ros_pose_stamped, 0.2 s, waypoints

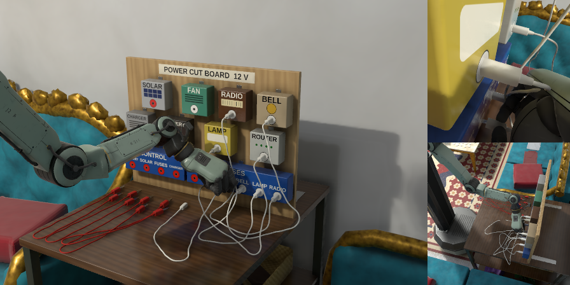R 770 -209 74, 41 -4 -91, -2 -100 3, 0, tips 21 44 129, 24 69 132, 8 54 75, -14 52 67. Base. Camera -471 -949 694, 81 50 -31, 52 -85 -1
pose: {position: {x: 0.7695, y: -0.2090, z: 0.0741}, orientation: {x: 0.978, y: -0.007, z: 0.208, w: 0.019}}
gripper: {position: 0.0000}
thumb: {thumb_x: 0.0212, thumb_y: 0.0437, thumb_z: 0.1287}
index: {index_x: 0.0242, index_y: 0.0688, index_z: 0.1315}
middle: {middle_x: 0.0081, middle_y: 0.0545, middle_z: 0.0751}
ring: {ring_x: -0.0136, ring_y: 0.0523, ring_z: 0.0670}
base: {forward: 0.0000, left: 0.0000, turn_left: 0.000}

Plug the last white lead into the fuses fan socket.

pose: {position: {x: 0.7755, y: -0.2083, z: 0.0750}, orientation: {x: 0.978, y: -0.006, z: 0.208, w: 0.019}}
thumb: {thumb_x: 0.0242, thumb_y: 0.0567, thumb_z: 0.1227}
index: {index_x: 0.0272, index_y: 0.0558, index_z: 0.1245}
middle: {middle_x: 0.0081, middle_y: 0.0545, middle_z: 0.0752}
ring: {ring_x: -0.0136, ring_y: 0.0523, ring_z: 0.0671}
base: {forward: 0.0001, left: 0.0000, turn_left: 0.000}
